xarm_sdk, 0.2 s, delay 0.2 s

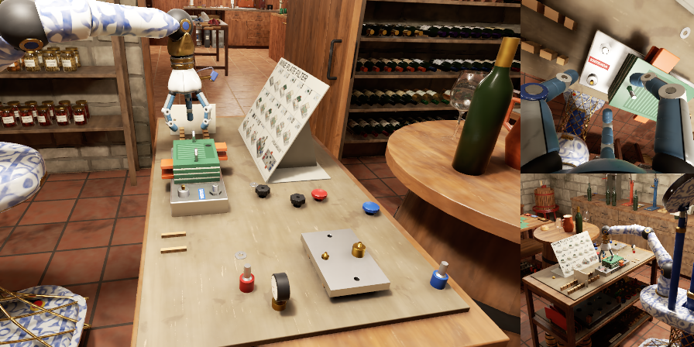R 632 12 145, 6 -2 -100, -9 -100 1, 80, tips 0 -55 146, 39 23 146, -39 23 146. Base. Camera 594 -962 479, 22 87 -45, 97 -23 4
arm.set_servo_cartesian([632.1, 12.4, 145.3, 179.4, -3.7, -5.2])
arm.set_gripper_position(479)
arm.move_thumb(0.0, -54.5, 146.4)
arm.move_index(38.6, 22.7, 146.5)
arm.move_middle(-38.6, 22.5, 146.5)
base.move(0.0, 0.0, 0.0)

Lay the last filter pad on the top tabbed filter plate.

arm.set_servo_cartesian([626.9, 71.5, 154.0, 179.0, -4.8, -7.0])
arm.set_gripper_position(285)
arm.move_thumb(0.0, -37.1, 146.4)
arm.move_index(23.1, 13.4, 146.6)
arm.move_middle(-23.1, 13.2, 146.5)
base.move(-0.2, -0.1, 0.0)
